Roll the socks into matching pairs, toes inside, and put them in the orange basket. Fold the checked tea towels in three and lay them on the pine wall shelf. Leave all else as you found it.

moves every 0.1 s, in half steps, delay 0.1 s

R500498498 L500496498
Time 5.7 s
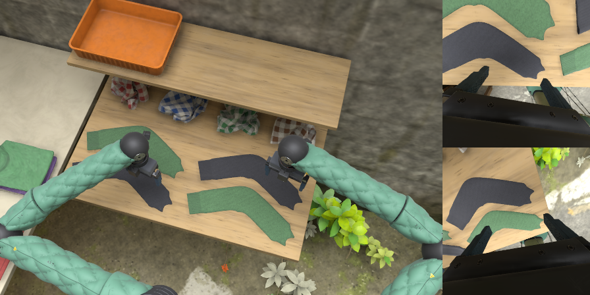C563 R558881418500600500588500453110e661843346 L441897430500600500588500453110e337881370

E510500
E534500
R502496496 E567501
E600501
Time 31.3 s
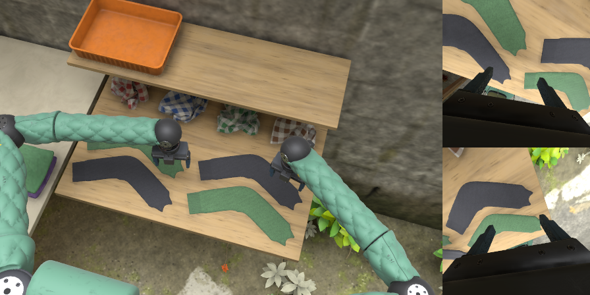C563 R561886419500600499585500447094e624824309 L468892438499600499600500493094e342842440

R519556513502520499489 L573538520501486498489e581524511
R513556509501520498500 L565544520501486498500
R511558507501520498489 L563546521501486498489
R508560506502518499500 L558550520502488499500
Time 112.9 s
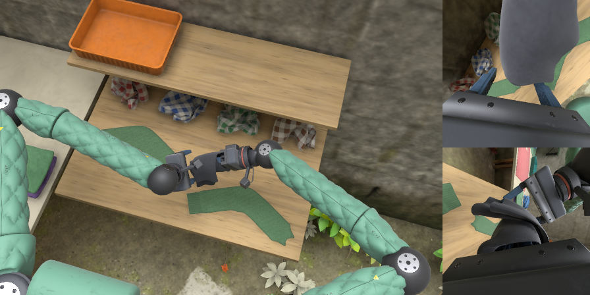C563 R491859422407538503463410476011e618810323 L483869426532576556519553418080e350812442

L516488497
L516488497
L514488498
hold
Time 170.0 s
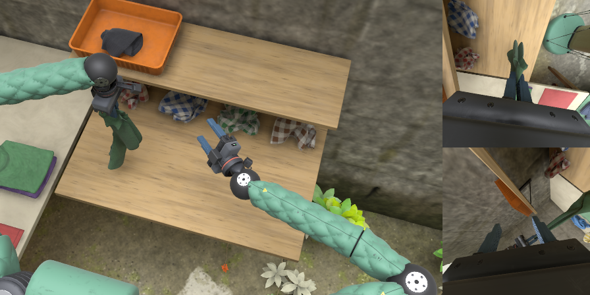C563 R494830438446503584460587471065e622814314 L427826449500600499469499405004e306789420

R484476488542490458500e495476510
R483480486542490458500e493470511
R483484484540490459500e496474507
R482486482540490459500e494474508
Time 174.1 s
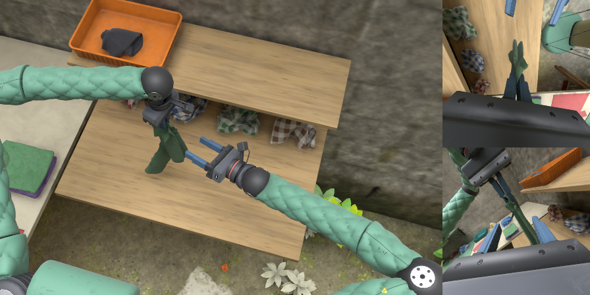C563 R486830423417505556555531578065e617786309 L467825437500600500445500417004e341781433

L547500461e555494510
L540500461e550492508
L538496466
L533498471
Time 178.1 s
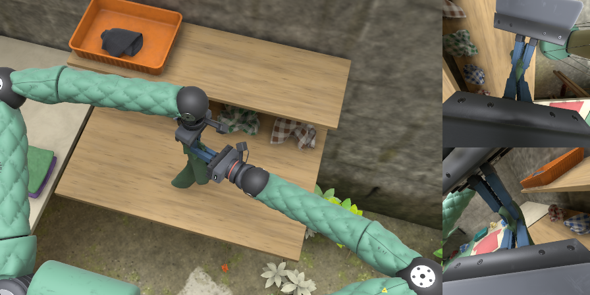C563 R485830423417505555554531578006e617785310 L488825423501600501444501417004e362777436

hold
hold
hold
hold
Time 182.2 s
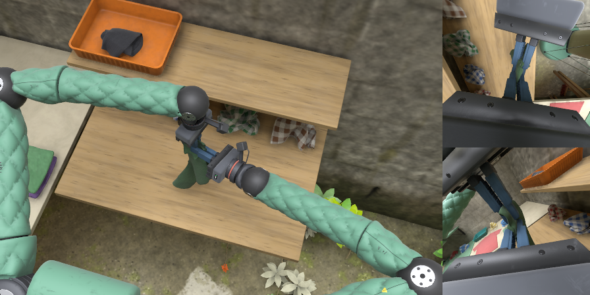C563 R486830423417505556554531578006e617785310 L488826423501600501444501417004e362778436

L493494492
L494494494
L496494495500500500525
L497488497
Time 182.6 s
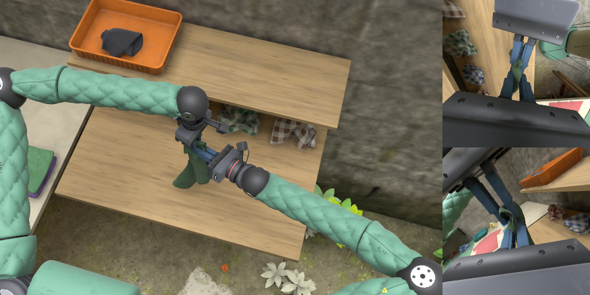C563 R486830423417505556555531578006e617785310 L488825422500600500444500417013e362778436

L490472501500500500540
L476444510500500500540
L461438516504496499530
L449464518509490495500e455488489
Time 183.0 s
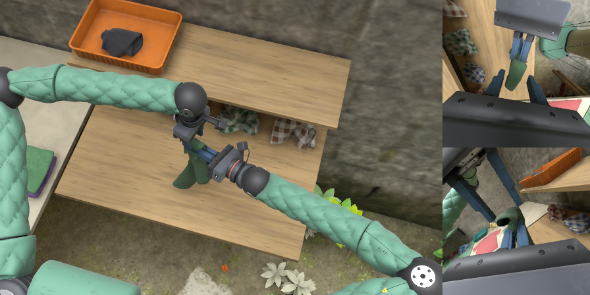C563 R486830424417505556555531578005e617786310 L486819423500600500444500417054e360776435

L437490519513484494505e438496488
R495498497 L425502521513482494500e429506488
L413506522513484496506e416514486
L400510522515484495500e406520481
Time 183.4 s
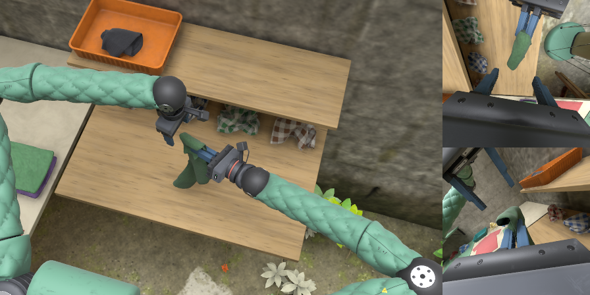C563 R486830423417505556555531578005e617786310 L474816427503600508453509412071e346773431

L401512518513484494500e403524477
L416512511509488495500e421524480
L440508508506492498500e448520487
L471504502
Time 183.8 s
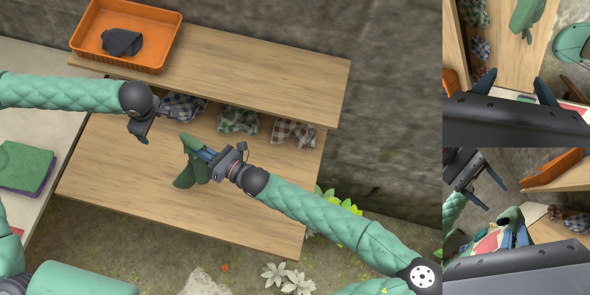C563 R486830423417505556555531578005e617785309 L455818431506598518463519409077e326777426

L494500500502500501503
hold
L499496498500500500500
L497496497
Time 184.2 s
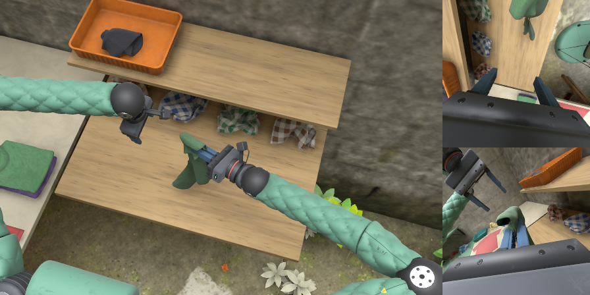C563 R486830423417505556555531578005e617786310 L451819432506598520464520409077e323778425

hold
hold
hold
hold
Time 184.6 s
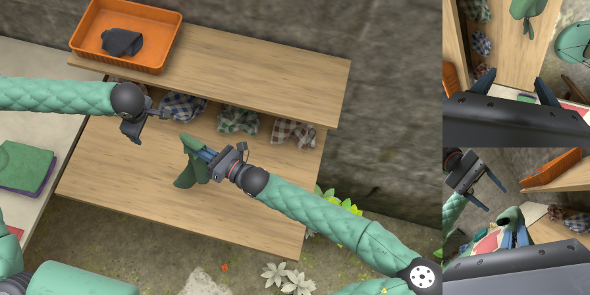C563 R486830423417505556555531578005e617786309 L451819432506598519464520409080e323778425

hold
R498498501488504508500e505524509
R499498502476510518500
R504500505461514531500
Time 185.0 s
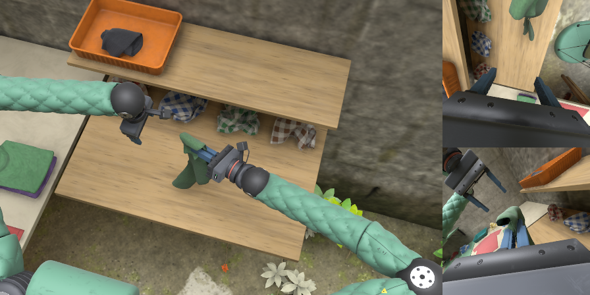C563 R486830424418506557555535576005e618787309 L451819432506598519464520409080e323778425

R504500507451518538500
R504500507446518544500
R502502508447518545500
R502502508447518545500
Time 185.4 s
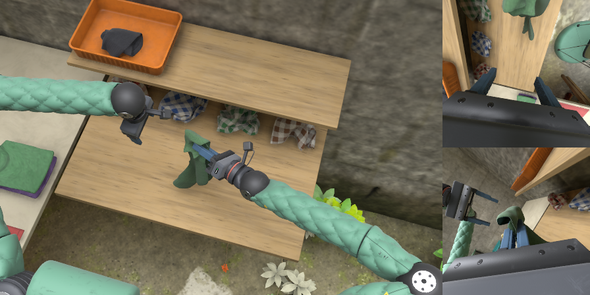C563 R487830425423505563551565556005e619792309 L451819432506598519464520409080e323778425

R504502507448518547500e490484516
R504504507450518549500e496492514
R504502505450518549500
R504504505451516551500
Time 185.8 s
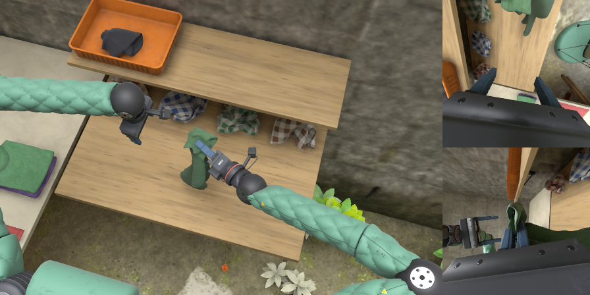C563 R489832427430506572523596515005e618788310 L451819432506598519464520409080e323778425

R504504505451516553500
R503506503454516554500
R503502503456516553500
R502504501456514555500
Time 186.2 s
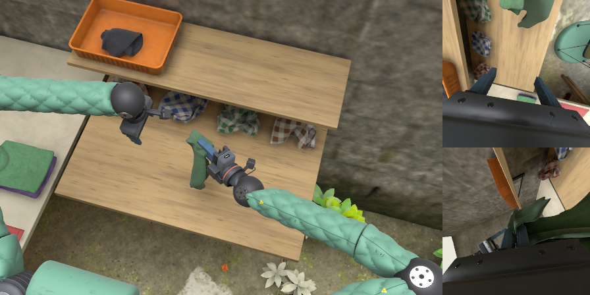C563 R490833429437508577486597479005e618790311 L451819432506598519464520409080e323778425

R500504500456512555500
R500506500456512555500
R498504501457512557500
R498504499459512557500
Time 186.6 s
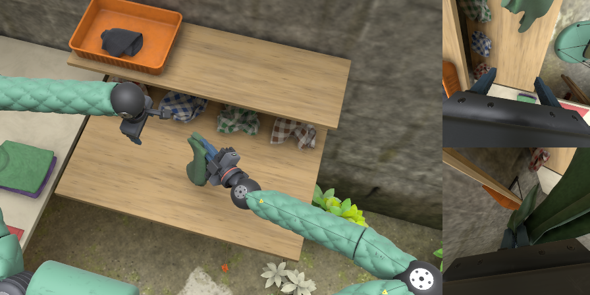C563 R491835429441509580448572454005e620796311 L451819432506598519464520409080e323778425

R498506499459512557500
R499508498459512557500
R499508498460512554500
R499508498459512557500e504534507
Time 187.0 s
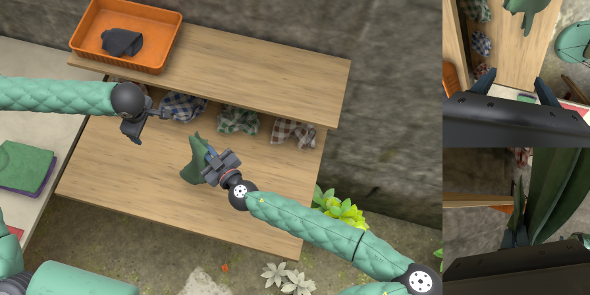C563 R491837430444511582422528444005e621805311 L451819432506598519464520409080e323778425

R498508499459512557500
R498508499461514556500
R498510499459514557500
R498510499459514558500
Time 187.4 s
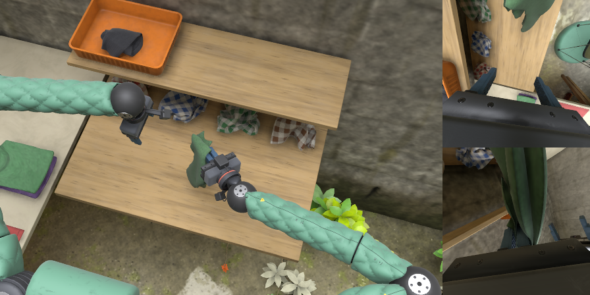C563 R492839430447513584416478450005e622811312 L451819432506598519464520409080e323778425

R498510499461514556500
R498510499461514558500
R498510499461514558500
R498510499461516558500
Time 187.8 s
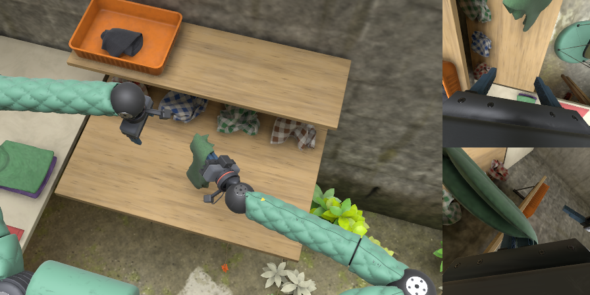C563 R492842430449517584431433472005e623819312 L451819432506598519464520409080e323778425

R498510499461516558500e499532509
R498510499461516558500e500534506
R498508499463516555500e498538507
R497508497463516557500e499536504
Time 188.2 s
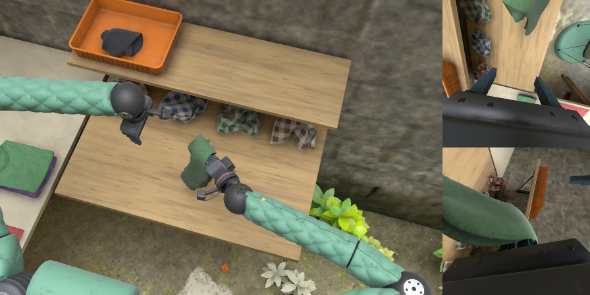C563 R492845430451520585464407502005e623827312 L451819432506598519464520409080e323778425

R497508497462516560500e495540506
R495508497463514557500e495540506
R495508497461512558500
R493508498461510558500
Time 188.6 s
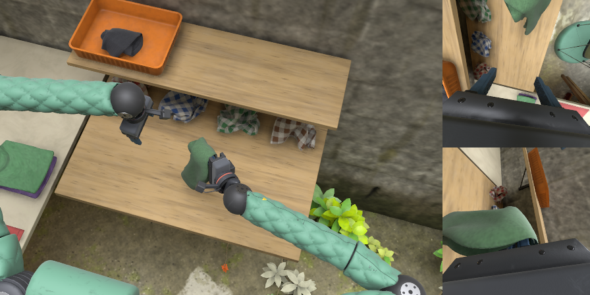C563 R492847430451524584506405530005e622835312 L451819432506598519464520409080e323777425

R493508498461508556500
R493506496460508554500
R493506496460506554500
R493504496467504543500
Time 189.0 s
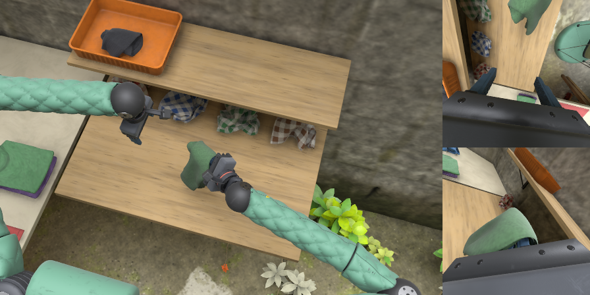C563 R491849429447527580544428554005e622840311 L451819432506598519464520409080e323778425

R493504496476502530500
R495500497486502517500
hold
hold
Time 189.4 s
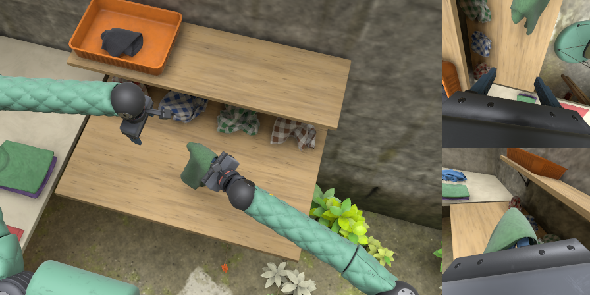C563 R490850429442528576560452564005e622843311 L451819432506598519464520409080e323778425

hold
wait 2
R496498499
hold
hold
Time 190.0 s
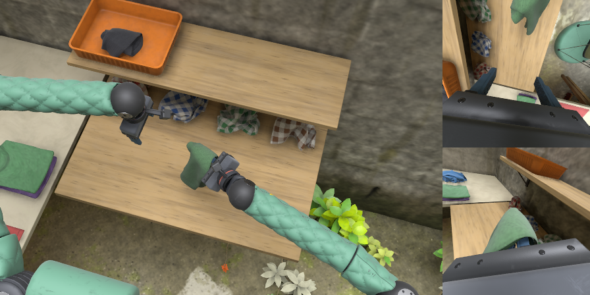C563 R490850429442528576560452564005e622843311 L451819432506598519464520409080e323778425

hold
hold
hold
hold
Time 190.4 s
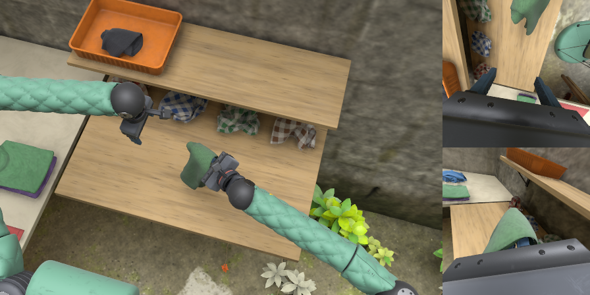C563 R490850429442528576560452564005e622843311 L451819432506598519464520409080e323778425

hold
hold
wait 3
R497496497498500501500
R495496497493500511500
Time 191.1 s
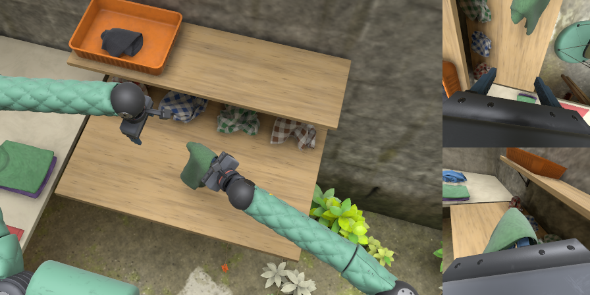C563 R490850429442528576560452564005e622843311 L451819432506598519464520409080e323778425

R495498497486502521500e501504502
R493500496477502534500
R493498496469502543500
R490498495465500548500
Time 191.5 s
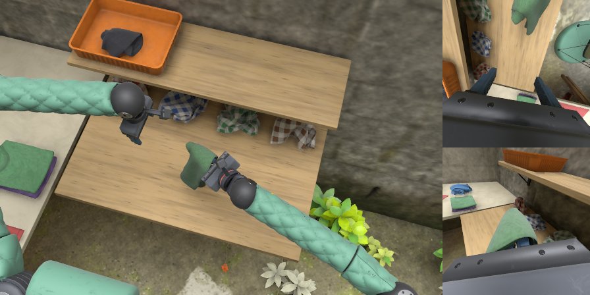C563 R489851429438527573568472568005e622844310 L451819432506598519464520409080e323778425

R490500495462500547500
R490500495462500545500
R492498494459500544500
R492498494457500543500e500480508
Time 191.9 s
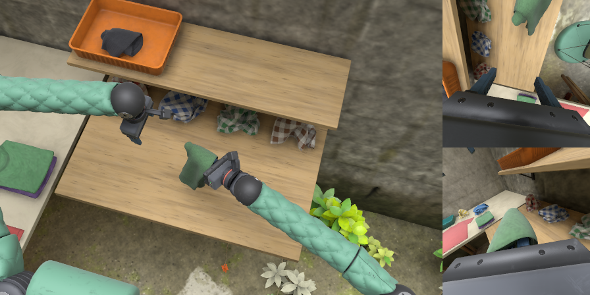C563 R488851428429524567571516569005e622846309 L451819432506598519464520409080e323778425

R490498495458498540500
R488498495453498539500
R490496495453498537500
R489496493452498535500
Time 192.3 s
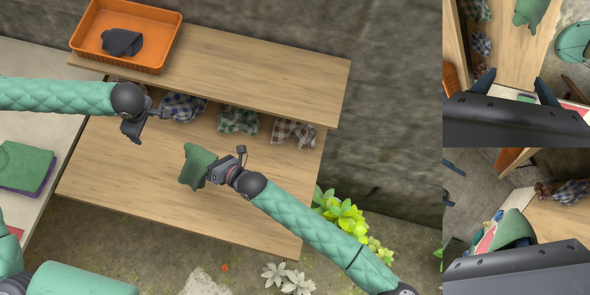C563 R487851427422523558560556558005e622842309 L451819432506598519464520409080e323778425

R487498491450498536500
R487498491450496534500
R488496493447496533500
R488496493447496531500
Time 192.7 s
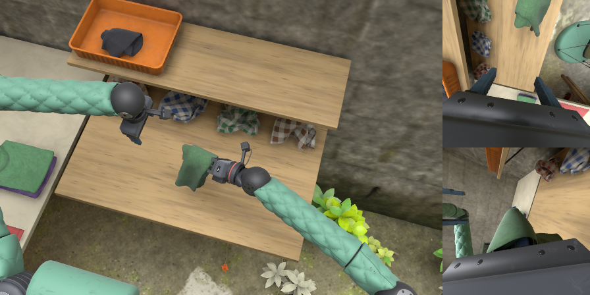C563 R486851426415522549541585533005e622844311 L451819432506598519464520409080e323778425

R489496493448496528500e489520520
R489496493446496527500
R490496495445498525500
R492498494442498524500
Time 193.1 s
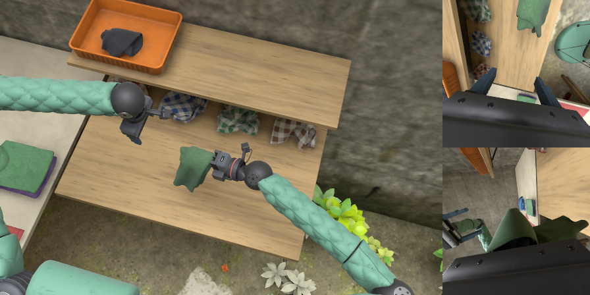C563 R484851425410521538522598497005e620847313 L451819432506598519464520409080e323778425

R492498494444500521500
R494498495444500521500e497492518
R494496495443502519500
R497496497443504518500
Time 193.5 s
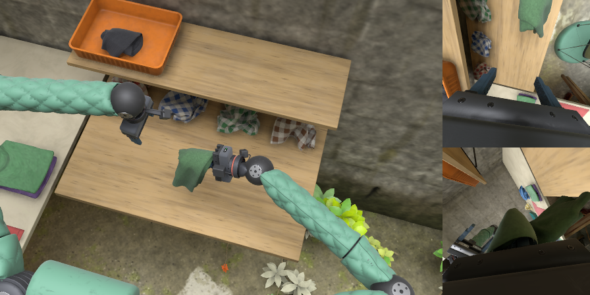C563 R483851425407520529506590457005e620846315 L451819432506598519464520409080e323778425

R497496497442504516500
R497498497442504516500e495502516
R497496497443506513500e494510514
R496498495443506513500e490522516
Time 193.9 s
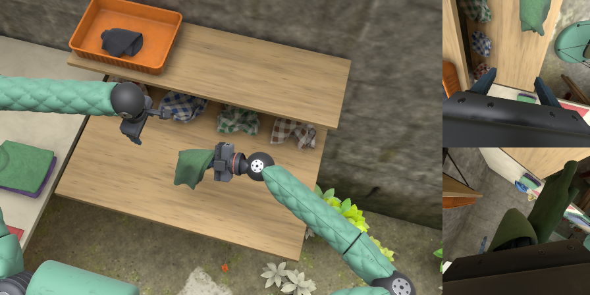C563 R483851424405521523495564424005e620843317 L451819432506598519464520409080e323778425

R497496497441506514500
R497498497441504512500e491520517
R497496497441504512500
R495500497440506510500e491518517
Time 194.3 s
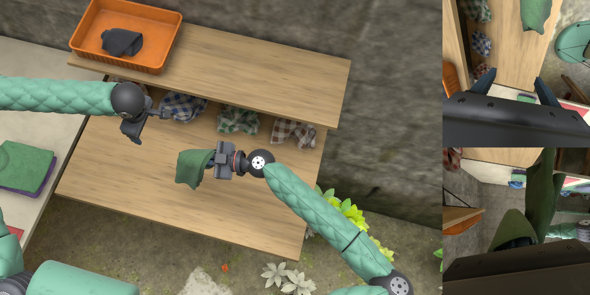C563 R483851424404521519488532406005e619845319 L451819432506598519464520409080e323778425

R497496497442506509500
R497498497452506506500e492512515
R497496497466504504500e495516510
R497498497482502501500
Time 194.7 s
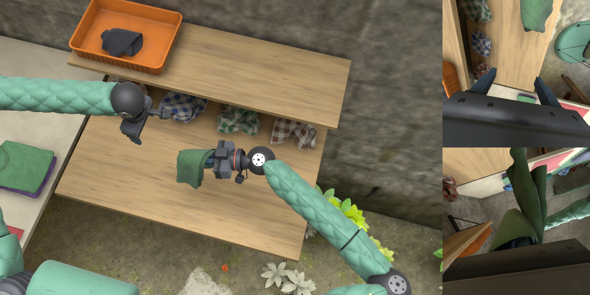C563 R483851423403521514483488402005e618847320 L451819432506598519464520409080e323778425

hold
R498498499498500501500
hold
hold
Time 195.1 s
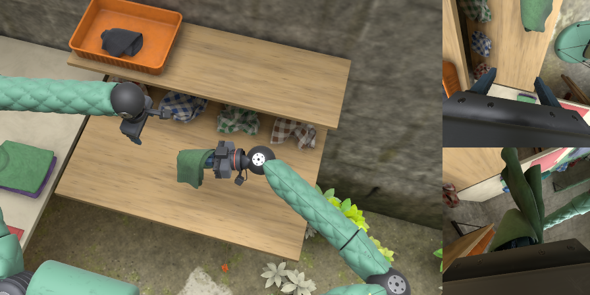C563 R483851423403521513483483403005e618847320 L451819432506598519464520409080e323778425

R498496499
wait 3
L510504486501496496503
L527512473504492493506
L545524461505490488500
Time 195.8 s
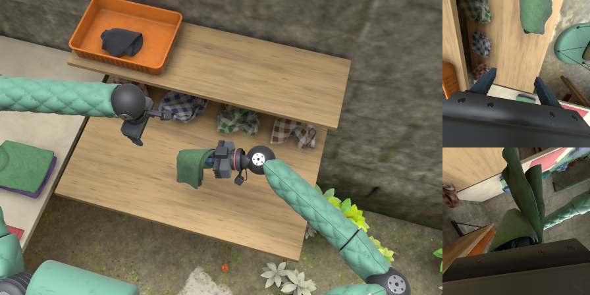C563 R483851423403521513483483403005e618848320 L453820431507598520466521408085e323778425

L556532456506488486505e544504520
L557538460507484483500e546504520
L553540467507484483504e544510520
L545544476507484481500
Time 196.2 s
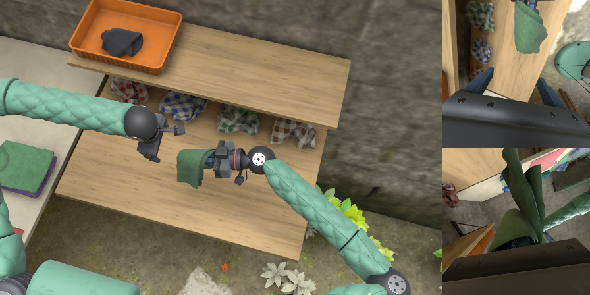C563 R483851423403521513483483403005e618848320 L463826423513596525476528407091e331777428

L540548481507486481505
L530548489507486483500
L525552492506486486500
L520556504505492490500
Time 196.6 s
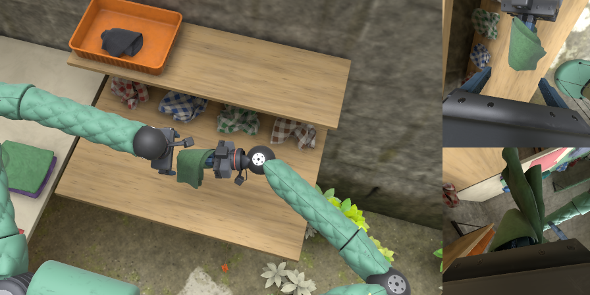C563 R483851423403521513483483403005e618848321 L472837420522592532490535407100e338781432

L517562516503498495497e520540519
L515560523499500498500e520540517
L513554523500500500492e515536516
L510544518500500500500
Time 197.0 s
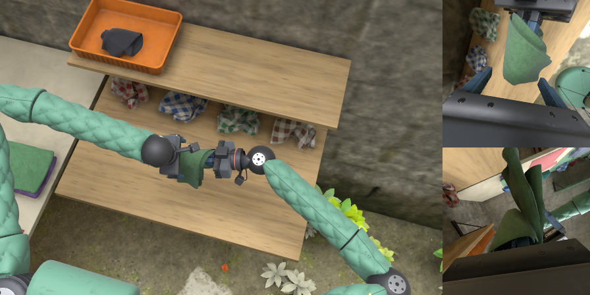C563 R483851423403521513483483403005e618847321 L477850423525591534496537407097e342787435

L506532513500500500496
L502520508
L501510502
hold
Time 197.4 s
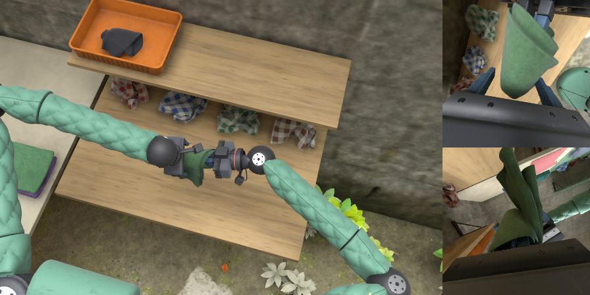C563 R483851423403521513483483403005e618847321 L479858426524591534495536407085e344792437

L498500499
hold
hold
L498496499
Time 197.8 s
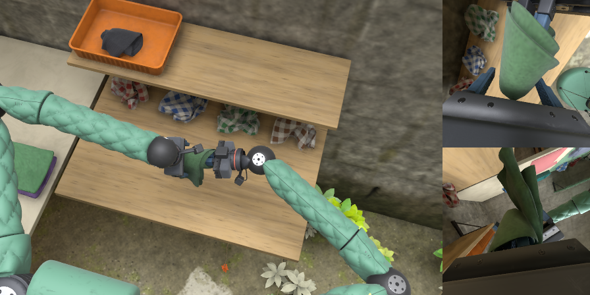C563 R483851423403521513483483403005e618847321 L479858426524591534495537407085e345792437

hold
hold
hold
hold
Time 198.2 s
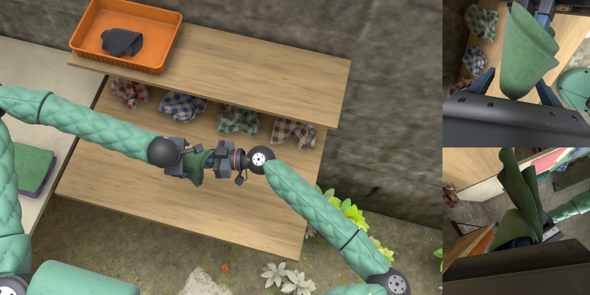C563 R483851423403521513483483403005e618847321 L479858426524591534495537407085e344792437

hold
hold
L498498499499500498492
hold
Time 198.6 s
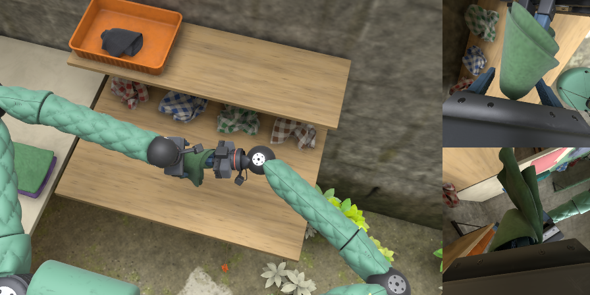C563 R483851423403521513483483403005e618847321 L479858426524591534495536407085e344792437

hold
hold
hold
hold
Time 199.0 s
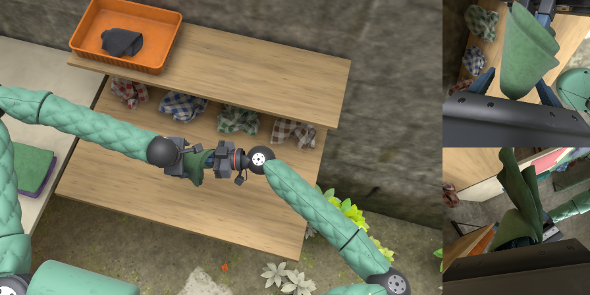C563 R483851423403521513483483403005e618847321 L479858426525591534496536407080e344793437

L498496499500500500492
hold
L498496499502500499492
L497498497
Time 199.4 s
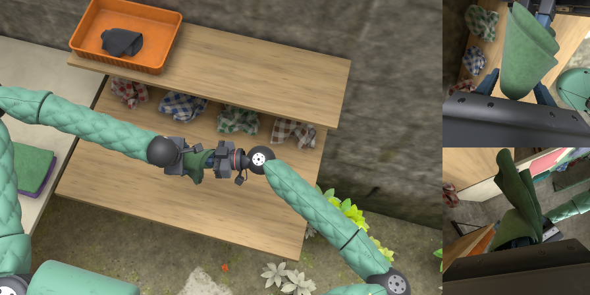C563 R483851423403521513483483403005e618847321 L479858426525591534496536407061e344793437

L497498497500500500492
hold
L498498499500500500492
hold
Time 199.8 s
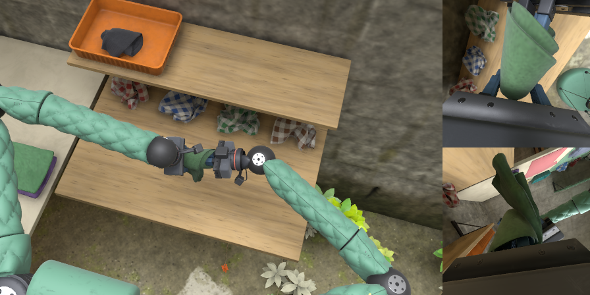C563 R483851423403521513483483403005e618847321 L479858426525591534496537407053e344793437

L498496499500500500492
hold
L498496499500500500492
hold
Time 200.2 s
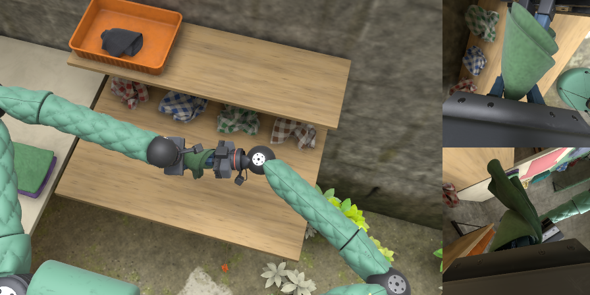C563 R483851423403521513483483403005e618847321 L479858426525591534496537407037e344793437

L498498499500500500492
hold
L498496499500500500492
L498496499
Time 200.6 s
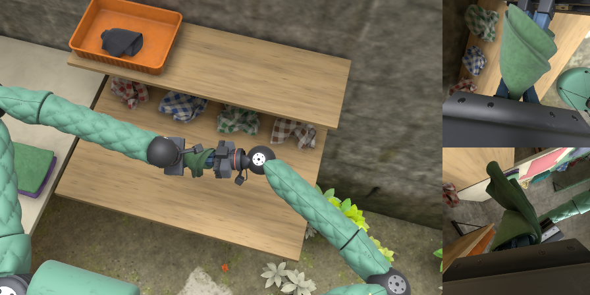C563 R483851423403521513483483403005e618847320 L479858426524591534495536407018e344793437

L498496499502500499492
hold
hold
hold
